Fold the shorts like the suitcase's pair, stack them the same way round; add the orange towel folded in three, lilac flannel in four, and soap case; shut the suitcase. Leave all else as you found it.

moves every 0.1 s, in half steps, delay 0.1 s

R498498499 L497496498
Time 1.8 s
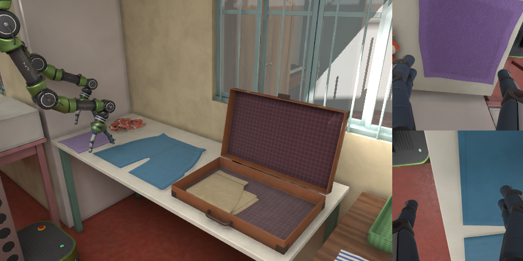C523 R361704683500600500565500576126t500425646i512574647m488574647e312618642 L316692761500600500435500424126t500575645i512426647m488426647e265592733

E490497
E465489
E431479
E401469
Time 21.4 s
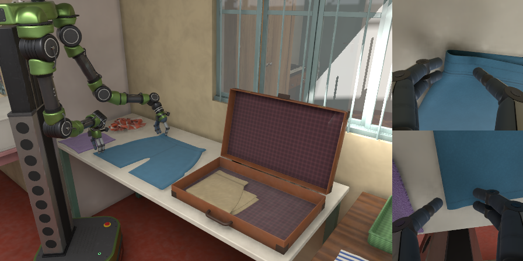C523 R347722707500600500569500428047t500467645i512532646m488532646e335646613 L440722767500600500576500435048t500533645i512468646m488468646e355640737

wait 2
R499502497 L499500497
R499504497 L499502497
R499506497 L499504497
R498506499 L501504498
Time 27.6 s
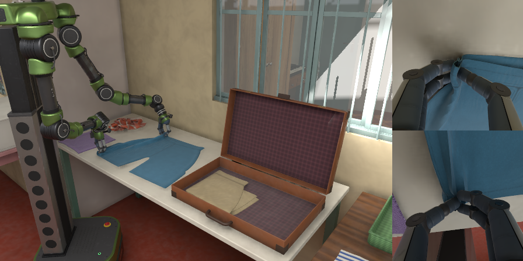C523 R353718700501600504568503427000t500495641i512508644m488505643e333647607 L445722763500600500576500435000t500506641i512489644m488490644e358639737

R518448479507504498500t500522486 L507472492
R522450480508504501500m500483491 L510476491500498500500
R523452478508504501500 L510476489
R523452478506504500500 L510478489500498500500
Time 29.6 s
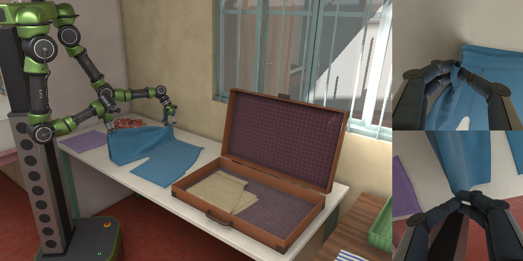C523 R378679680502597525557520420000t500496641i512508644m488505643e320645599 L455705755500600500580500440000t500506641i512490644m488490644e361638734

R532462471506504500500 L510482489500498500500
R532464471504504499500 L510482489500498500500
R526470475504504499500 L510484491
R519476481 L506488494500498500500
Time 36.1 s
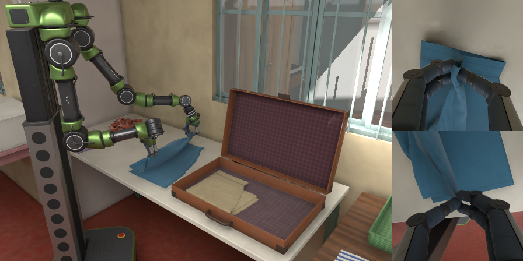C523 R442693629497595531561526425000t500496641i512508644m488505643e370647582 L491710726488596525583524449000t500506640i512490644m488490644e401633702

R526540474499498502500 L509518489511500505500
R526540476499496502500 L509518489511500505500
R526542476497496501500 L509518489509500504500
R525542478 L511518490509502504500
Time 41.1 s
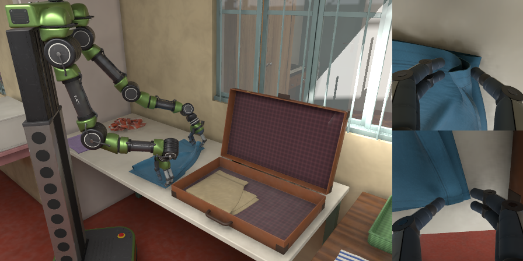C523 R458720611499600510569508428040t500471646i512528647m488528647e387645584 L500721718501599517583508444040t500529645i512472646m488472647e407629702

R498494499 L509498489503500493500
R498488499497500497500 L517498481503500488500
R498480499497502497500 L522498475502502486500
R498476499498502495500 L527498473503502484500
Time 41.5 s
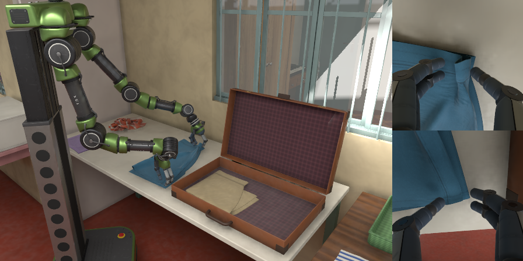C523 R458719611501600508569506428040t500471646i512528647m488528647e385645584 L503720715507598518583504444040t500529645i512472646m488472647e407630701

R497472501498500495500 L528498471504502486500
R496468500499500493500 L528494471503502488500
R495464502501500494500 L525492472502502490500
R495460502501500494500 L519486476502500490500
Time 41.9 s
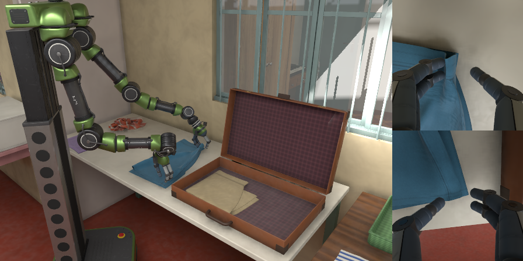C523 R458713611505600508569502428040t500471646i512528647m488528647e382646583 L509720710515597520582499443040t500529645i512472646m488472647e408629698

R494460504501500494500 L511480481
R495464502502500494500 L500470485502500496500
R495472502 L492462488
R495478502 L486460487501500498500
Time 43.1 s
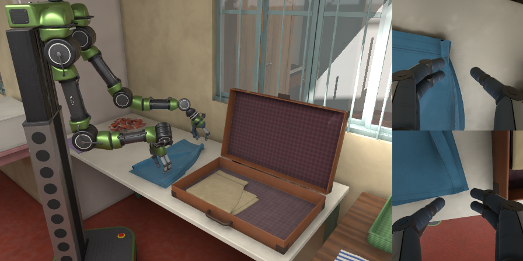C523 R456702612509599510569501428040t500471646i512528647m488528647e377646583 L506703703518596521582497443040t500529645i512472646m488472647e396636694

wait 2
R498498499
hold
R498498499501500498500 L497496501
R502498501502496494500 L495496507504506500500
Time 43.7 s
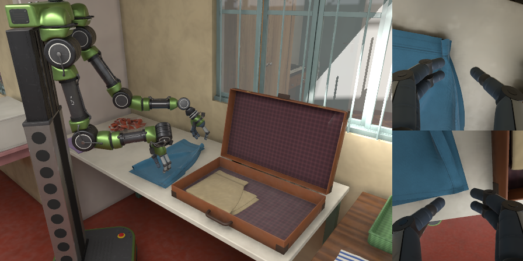C523 R456702612509599510569501428040t500471646i512528647m488528647e377646583 L506702702518596521582497443040t500529645i512472646m488472647e396636694

R507498503504492491500 L492496514511512500500
R514498504504486486500 L487494525520522500500
R520498504503482482500 L484492532527528499500
R522496505502480479500 L482490536531532498500
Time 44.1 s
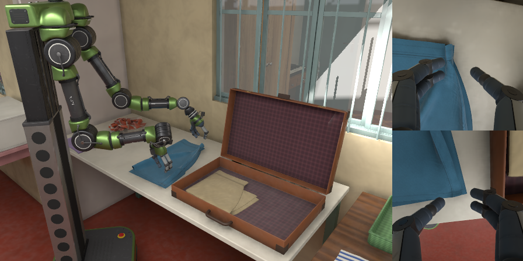C523 R459702613517598514575496434040t500471646i512528647m488528647e377646583 L504701707522593531574505433040t500529645i512472646m488472647e394637695

R522496505505478478500 L483490534530532500500
R521494507505478478500 L486486533530534500500
R521496507505476478500 L486488531530534500500
R521494507503476477500 L487486529530534500500
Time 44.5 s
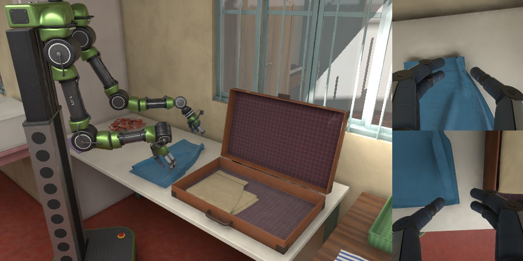C523 R463701614527595519582488444040t500471646i512528647m488528647e377646583 L502699713529587541560517422040t500529645i512472646m488472647e390639695

R519494506503476477500t500499500m500501500 L486484527530534500500t500501500i500499500m500499500
R518492508503478477500 L487484525530534500500
R517492507502476479500 L489484521529534499500
R517492507502476479500 L490482518528536501500
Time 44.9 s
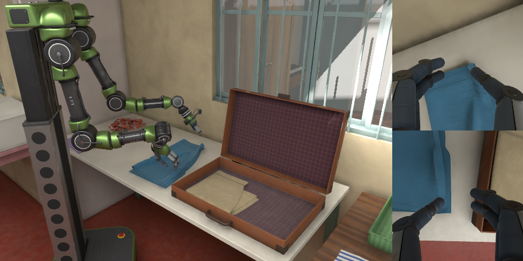C523 R467700615536590525587478456041t500470646i512528647m488529647e376646583 L501696718539578549543532415041t500530645i512471646m488471647e386641695

R516492509502476479500i500501500 L491482516528536501500
R516492509502476479500 L493482512528536501500
R515492511502474479500 L493482510526536500500
R513490510502474479500 L492482508526536500500
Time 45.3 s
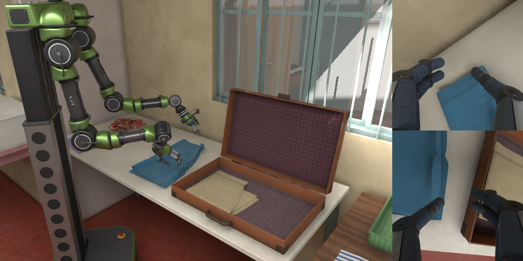C523 R471699617543584533589467469042t500470646i512529647m488529647e377646583 L500693720550570552523547415042t500530645i512471646m488471647e382642695

R513490510501474478500 L493482506526536500500
R513490510500474480500 L493482501526536500500
R512492512500474480500t500499500m500501500 L494482499526538500500m500499500
R510492511500474480500 L495484496526538500500
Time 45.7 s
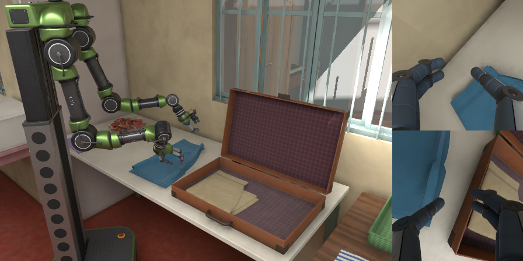C523 R474697620547578542588454486042t500470646i512529647m488529647e377646583 L499689721563560549501562422042t500530645i512471646m488471647e379643695

R510490513500472480500 L496484494526538500500
R508490512500472480500 L495484491523538501500
R508490512500472480500 L496484489523538501500
R507492514500472480500 L497486488524538500500
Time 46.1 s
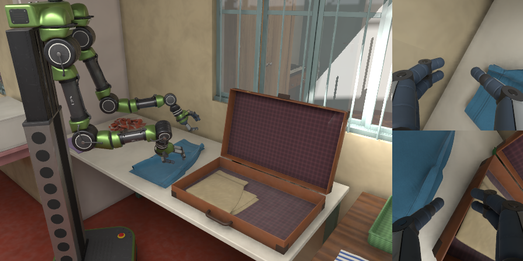C523 R476695622548572550583444501043t500469646i512529647m488529647e377646583 L499687719574554541483573434042t500530645i512471646m488471647e376644695

R507492514498472480500i500501500 L496486485524538500500t500501500i500499500
R505492513498472480500 L495488482524538500500
R505492513497472481500 L495488481523538501500
R505492513497472481500 L497488477522540501500
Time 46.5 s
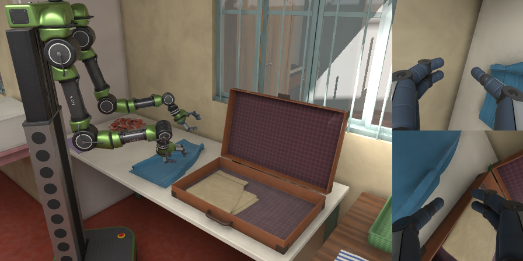C523 R477694625547567558574434515043t500469646i512529647m488529647e378646583 L499684716582549530469582452043t500531645i512470646m488470647e373644694

R504492515497472481500 L496488474522540501500
R503492514497470481500 L496490474522540501500
R503494514497470481500i500501500m500501500 L494492473522540499500m500499500
R501494513497470481500 L495494472522540499500
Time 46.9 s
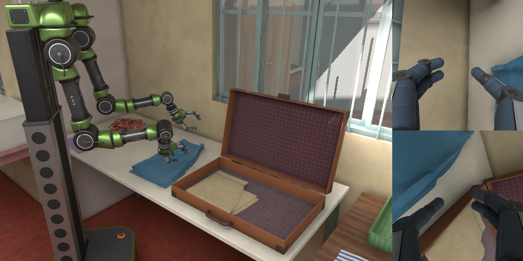C523 R478693627544563564563428528043t500469646i512530647m488530647e379646583 L499683711587546516460587470043t500531645i512470646m488470647e372645694

R501496513497470481500 L493494471522540501500
R501496513495470481500 L494494469522540501500
R501496513495470482500t500499500 L494494469522540501500t500501500i500499500
R499496513495470482500 L492496468520540498500
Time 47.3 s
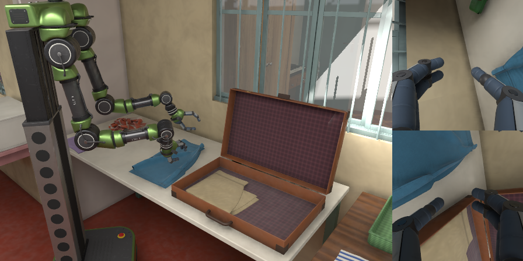C523 R478692630538560571548422540044t500469646i512530647m488530647e380646584 L498682705589545500455589493044t500531645i512470646m488470647e370645694

R499496513494472484500 L494496469520536498500
R499498508497480488500 L494498478513526499500
hold
hold
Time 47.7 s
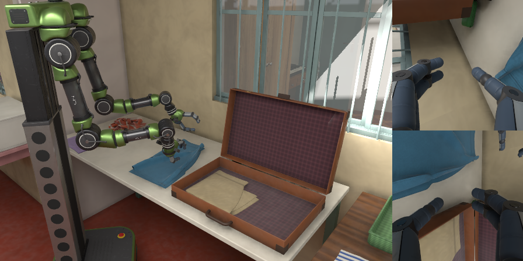C523 R478692632533559574536420548045t500469646i512530647m488530647e381646584 L497682701588545489456589509045t500532645i512470646m488470647e370645693

hold
R498498504498490495500 L496500489507514499500
R499498508494478489500 L492500477513528499500
R499500513494470484500 L490502467520538500500
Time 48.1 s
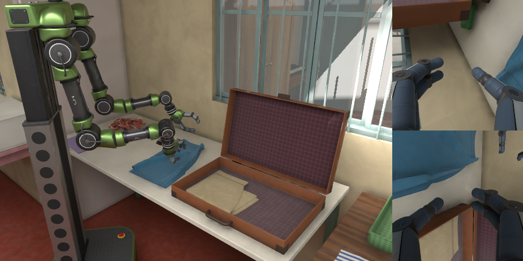C523 R478692633529559575528419552045t500468646i512530647m488530647e381646584 L496682698587546482457589518045t500532645i512470646m488470647e370645693

R499500513493470482500m500501500 L491502466522540499500m500499500
R498502510493470482500 L491502466522540499500
R498502510492470483500 L488502467520540498500
R498502510492468483500 L488504467520540498500
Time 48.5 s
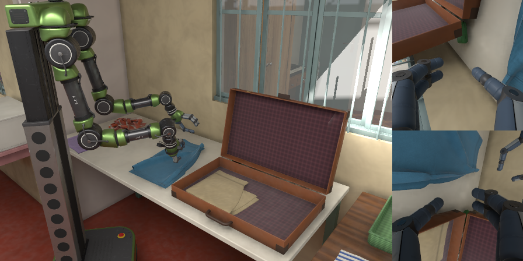C523 R478692635521560577509420559045t500468646i512530647m488531647e383646585 L495683692581549467465585540045t500532645i512470646m488469647e370645693

R500502511492468483500 L488506468520540498500
R500502509490468483500 L489506469520540498500
R500502509490468483500t500499500i500501500 L489506469520540498500t500501500i500499500
R500504509490468483500 L489508469520540498500
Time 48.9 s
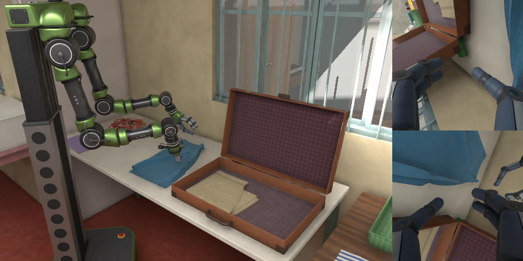C523 R478693637513562577490423563045t500468646i512530647m488531647e385645585 L493684687573552455477580556045t500532645i512469646m488469647e371645693

R499506508490468483500 L489508471520540498500
R499506506489470484500 L488508473522540499500
R501504507489470484500 L488508473522540499500
R504504506489470484500 L487510475520540498500
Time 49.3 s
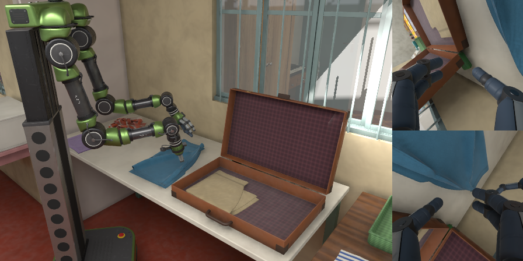C523 R478694638504566575470429564046t500468646i512531647m488531647e387645586 L491686681561559446494571570046t500532645i512469646m488469647e372645693

R504506506489468484500m500501500 L488512477520540498500
R502506505487468484500 L488512477521540496500
R503506503487468484500 L490512478523540497500
R505504504487470484500 L489510480523538497500
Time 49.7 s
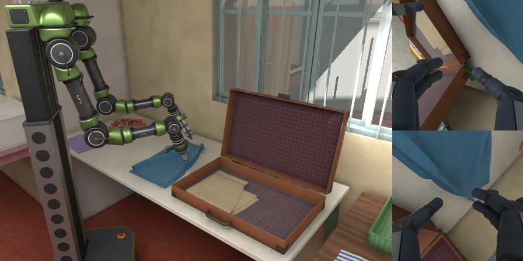C523 R479696639496572570451438561047t500468646i512531647m488532647e389644587 L489689677547565441514561578046t500532645i512469646m488469647e374644692

R505506504487470484500 L490510483521538496500
R507506503487470484500 L490512483521538496500
R507506503486468483500t500499500i500501500 L491514485523540497500t500501500i500499500m500499500
R507504503486468483500 L493512486523540497500
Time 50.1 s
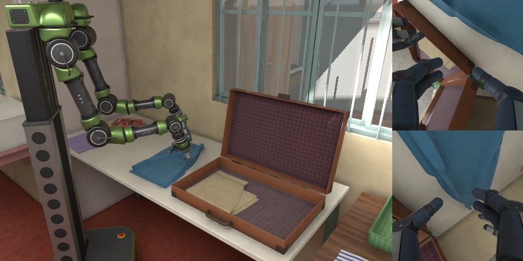C523 R481697639490578561432450553047t500467646i512531647m488532647e391644589 L487692674532574441537548580047t500533645i512469646m488469647e376644692

R510504502485468485500 L494512489523538497500
R510504502485470485500 L496512489523538497500
R513504501485470485500 L496512489523538497500
R511506500486470483500 L497510492524538495500
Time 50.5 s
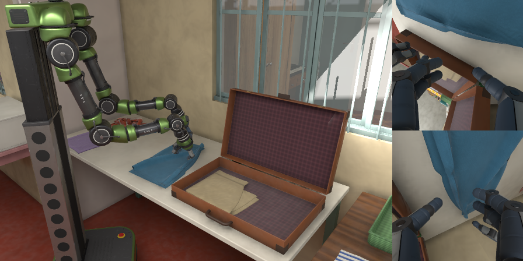C523 R483699639487585551418462543048t500467646i512532647m488532647e393643590 L486695672520582446556536575048t500533645i512468646m488468647e378643691

R513504501486470483500i500501500m500501500 L497510492524538495500m500499500
R514502502485470485500 L499510493524538495500
R516502503483470484500 L502510494524538495500
R516502503483470484500 L503510497524538495500
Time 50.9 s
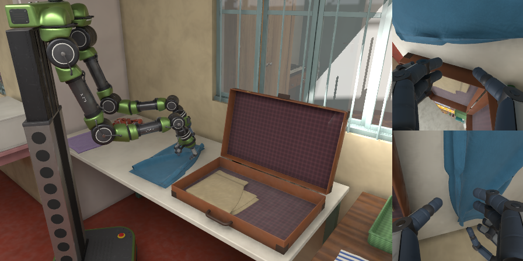C523 R485699640487590542409472531048t500467646i512532647m488532647e395642592 L486696671511588454572525565048t500533645i512468646m488468647e381643690

R516502503483470484500 L505508498526538496500
R519498502483470484500 L505506498526538496500
R519498502483472484500t500499500 L505506498526536496500t500501500i500499500
R519498502483472484500 L507504499524536495500
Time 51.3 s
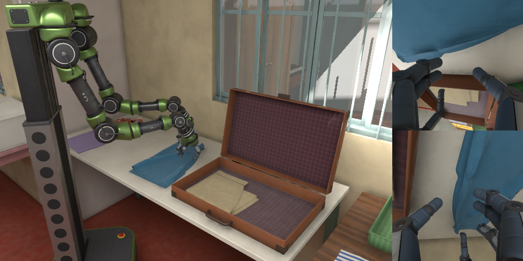C523 R489700640490596528402486514049t500467646i512532647m488532647e397642593 L487698671503595469587512547049t500533645i512468646m488468647e384642689

R521498502481472483500 L509504500526536496500
R523494503481470483500 L513502501527538494500
R524494504481472483500 L513502501527536494500
R521494502484476487500 L511502500522530494500
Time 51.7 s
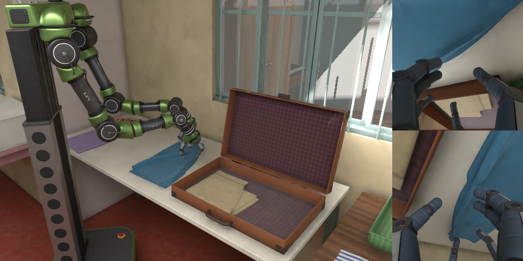C523 R494699640496599515400496497049t500466646i512532647m488532647e399641595 L490699672501599484596504527049t500534645i512467646m488468647e386641687

R514496502489482491500 L509500500517522496500
R506496501494490493500
L502498501503506499500
hold
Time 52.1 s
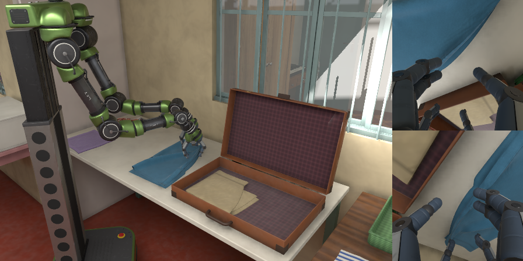C523 R496699640499599511400500491049t500466646i512532647m488532647e400640596 L491699672501599489598501520049t500534645i512467646m488468647e387640686

hold
hold
B501499503
B503495511
B505489523
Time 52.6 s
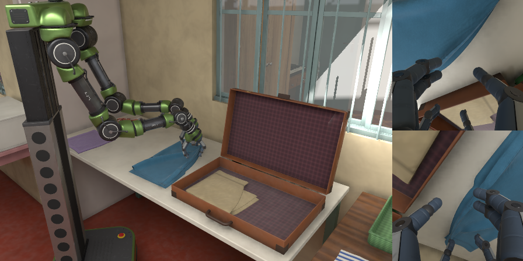C523 R496699642499599511401500490049t500466646i512532647m488532647e401640596 L491699673501599489598501521049t500534645i512467646m488468647e387640686

B508483535
B512479546
B515474556
B516471564
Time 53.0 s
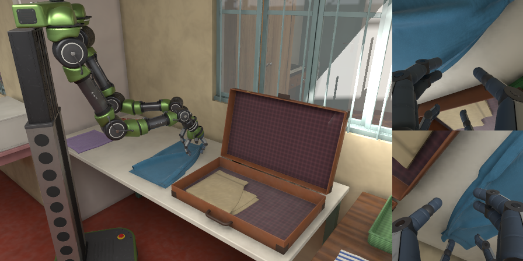C523 R500699654497599511403500477049t500466646i512532647m488532647e412640596 L491699685503599489594501533049t500534645i512467646m488468647e386640684

B518468570
L497498498 B519467574
B520466577
B520466577
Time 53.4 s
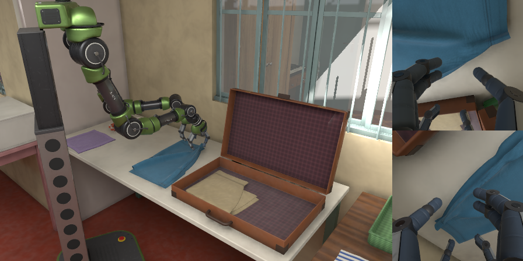C523 R502699676495599510410500456049t500466646i512532647m488532647e429640600 L486700703505599490585501553049t500534645i512467646m488468647e384640680

B520466576
B519467572
B517470567
B515474559
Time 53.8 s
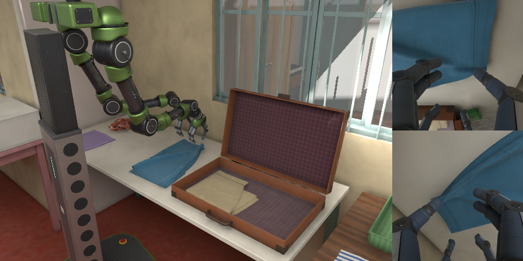C523 R501699695493599509421500439049t500466646i512532647m488532647e445640607 L480700719507599491573501569049t500534645i512467646m488468647e384640676

B512478550
B510482540
B507487529
B504492516
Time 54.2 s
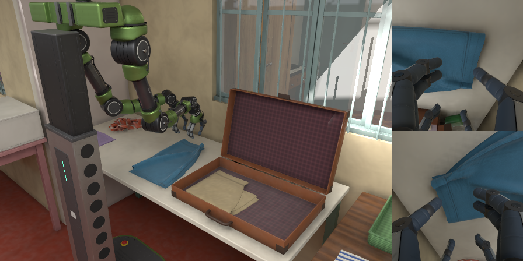C523 R497699709492599508430500428049t500466646i512532647m488532647e453640613 L473700730508599492562501578049t500534645i512467646m488468647e384640673

hold
hold
hold
hold
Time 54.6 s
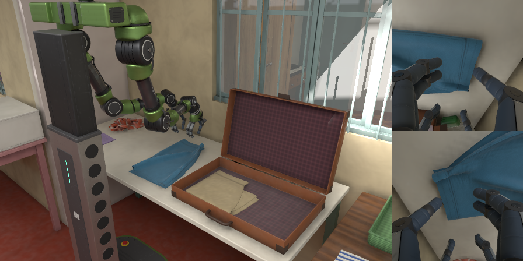C523 R496699710492599508431500427049t500466646i512532647m488532647e454641614 L472699731508599492561501579049t500534645i512467646m488468647e384640673

hold
hold
hold
hold
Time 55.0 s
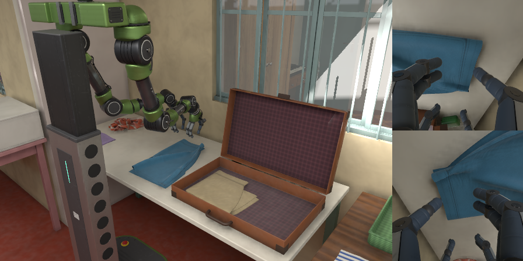C523 R496699710492599507431500427049t500466646i512532647m488532647e454640614 L472700731508599492561501579049t500534645i512467646m488468647e384640673

hold
E499500
E485496
E460488
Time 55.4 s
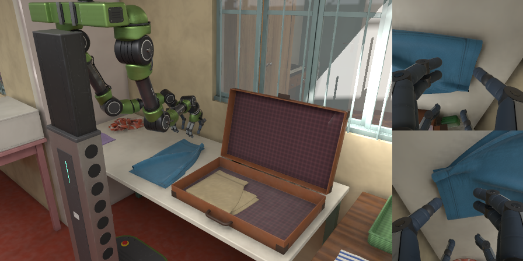C523 R496699710492599507431500427049t500466646i512532647m488532647e454640614 L472700731508599492561501579049t500534645i512467646m488468647e384640673

E435480
E424477
E437481
hold
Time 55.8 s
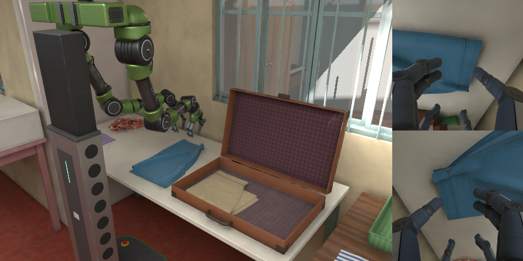C523 R496699710492599507431500427049t500466646i512532647m488532647e454640614 L472700731508599492561501579049t500534645i512467646m488468647e384640673

hold
hold
hold
hold
hold
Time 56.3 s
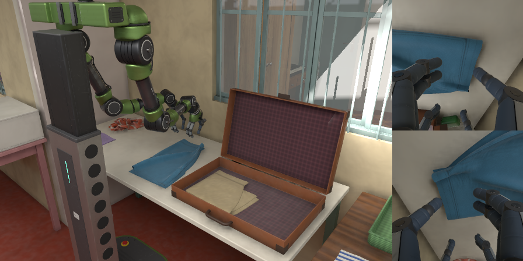C523 R496699710492599507431500427049t500466646i512532647m488532647e454640614 L472700731508599492561501579049t500534645i512467646m488468647e384640673

hold
R503506503 L503504503
R507514510499500501500 L507512510499500501500
R514524517496498501500 L513524518500502503500
R517534523 L517534523499502504500
R517542523496498501500 L519540524499502504500
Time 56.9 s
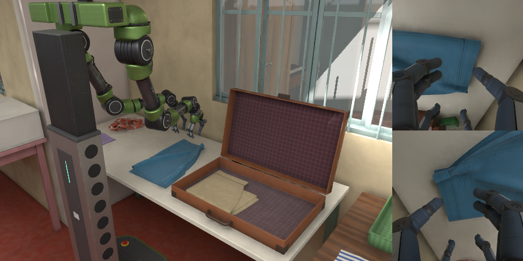C523 R498702712491599506432498427049t500466646i512532647m488532647e456638618 L473703733507599492561502579049t500534645i512467646m488468647e388638676

R516544521496498501500 L516542521499502504500
R513544515494498500500 L513544515499502504500
R510548510494498500500 L509548511
R506550506 L507548507500500503500
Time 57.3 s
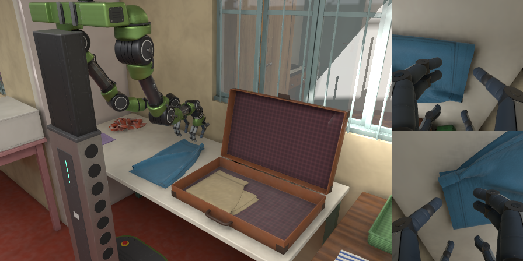C523 R501712716490599502433495426049t500466646i512532647m488532647e459634625 L477712737503599490562506578049t500534645i512467646m488468647e394634681

R504548504497500500500 L504548504500500503500
R501542501497500500500 L503540503500500503500
R500532500497500500500 L500532500500500503500
R499518499 L499518499
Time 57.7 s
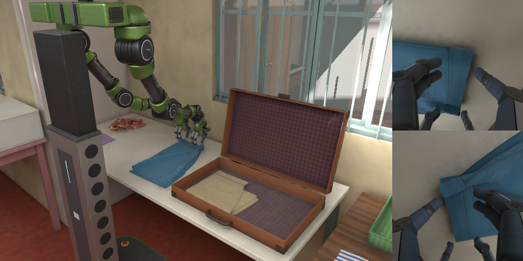C523 R502720717490599500433493426049t500466646i512532647m488532647e462631631 L477720738501599490562507578049t500534645i512467646m488468647e399631684

hold
hold
hold
hold
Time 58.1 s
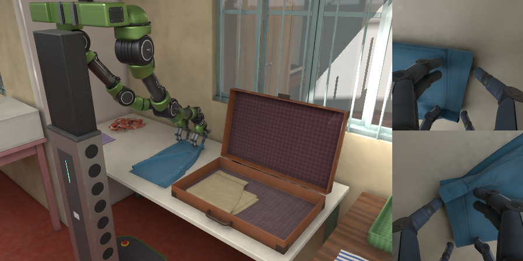C523 R502721717490599500433493426049t500466646i512532647m488532647e462630631 L477721738501600490562507578049t500534645i512467646m488468647e400630684

hold
R499502499 L499500499
R499504499 L499504499
R499506499 L499506499
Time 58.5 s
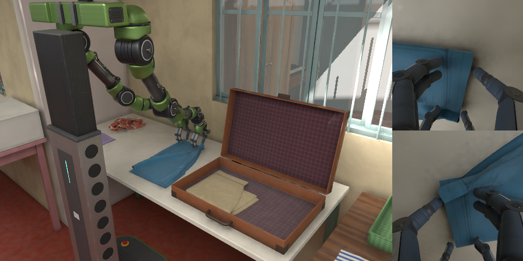C523 R502722717490599500433493426049t500466646i512532647m488532647e462630632 L477722738501600490562507578049t500534645i512467646m488468647e400630685

R497506497 L500506497
R497506497 L499506496
R497506497 L499508496
R497506500 L497506497
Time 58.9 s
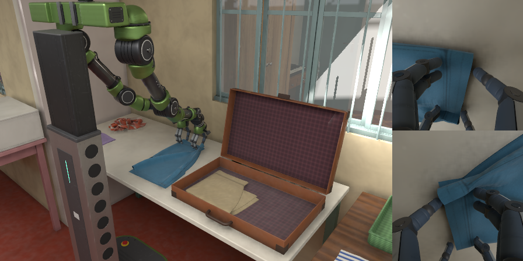C523 R502723717490599499433493426049t500466646i512532647m488532647e463629633 L477723738501600490562507578049t500534645i512467646m488468647e401629685

R497506500 L499504499
R499506499 L499504499
R497506497 L499506499
R497506497 L499506496
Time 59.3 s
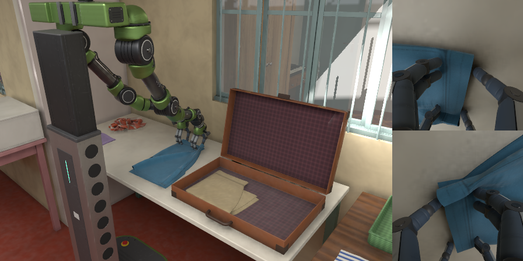C523 R502725717490599500433493426049t500466645i512532647m488532647e463628634 L478725738501600490562507578049t500534645i512467646m488468647e402628686

R497508497 L499506496
R497508497 L497506497
hold
hold
